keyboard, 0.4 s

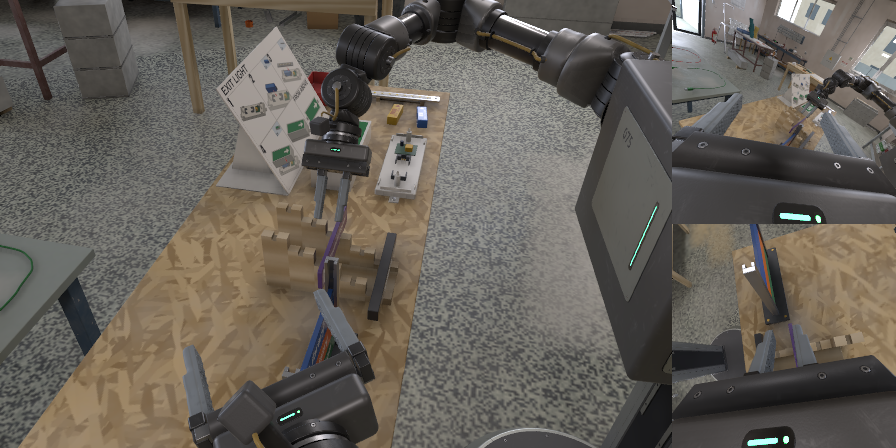R -16 565 743, -16 77 -62, -97 0 24, 25. L -67 365 309, -36 7 93, 91 -19 37, 110. Base. Camera 1570, 0 62 78, 100 1 0

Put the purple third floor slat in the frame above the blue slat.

R> d5 f40 w40
